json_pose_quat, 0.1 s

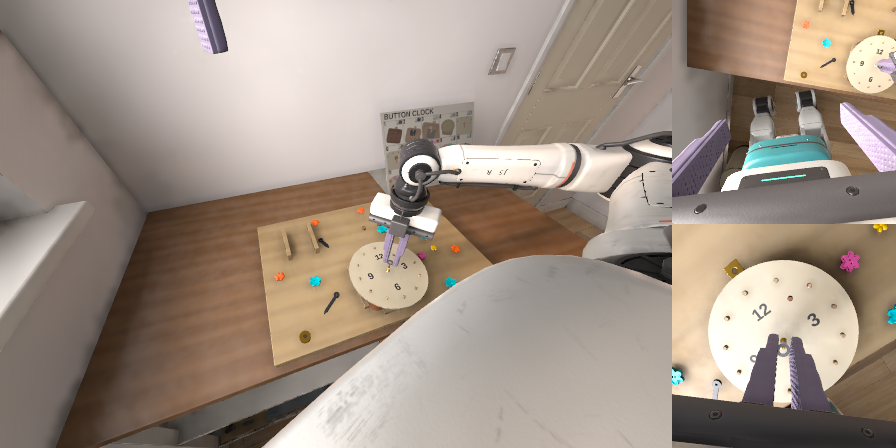R 323 -360 97, 0 0 -100, -89 -46 0, 14. L 340 -30 531, 0 0 -100, 0 -100 0, 128. Base. Camera 136 -49 541, 57 -43 -70, -60 -80 0
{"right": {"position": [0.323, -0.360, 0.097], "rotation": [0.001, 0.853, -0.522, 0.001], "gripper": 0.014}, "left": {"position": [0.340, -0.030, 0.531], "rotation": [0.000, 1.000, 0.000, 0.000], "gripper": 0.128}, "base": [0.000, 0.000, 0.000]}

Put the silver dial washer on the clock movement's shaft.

{"right": {"position": [0.321, -0.360, 0.095], "gripper": 0.008}}
